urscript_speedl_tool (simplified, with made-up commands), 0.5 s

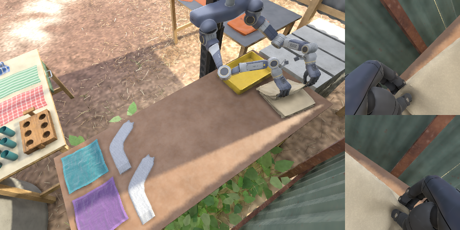R 667 1033 788, 12 99 -12, 51 -16 -84, 0, tips 23 43 122, 22 60 127, 5 55 125, -13 50 122, -27 52 110. L 851 1033 865, 0 99 -17, -25 16 95, 0, tips 21 -46 121, 21 -63 126, 4 -57 125, -13 -51 122, -28 -54 109. Base. Camera 1959, -8 84 54, 100 9 0

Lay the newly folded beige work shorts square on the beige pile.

right: speedl(in_tool([-0.014, 0.065, 0.065, 0.01, 0.01, 0.00]), a=5)
right: rq_move(255)
right: set_thumb([0.000, 0.000, 0.000])
right: set_index([0.000, 0.000, 0.000])
right: set_middle([0.000, 0.000, 0.000])
right: set_ring([0.000, 0.000, 0.000])
right: set_little([0.000, 0.000, 0.000])
left: speedl(in_tool([-0.014, -0.065, 0.063, -0.01, 0.00, 0.00]), a=5)
left: rq_move(255)
left: set_thumb([0.000, 0.000, 0.000])
left: set_index([0.000, 0.000, 0.000])
left: set_middle([0.000, 0.000, 0.000])
left: set_ring([0.000, 0.000, 0.000])
left: set_little([0.000, 0.000, 0.000])
set_base([0.000, 0.000, 0.000])
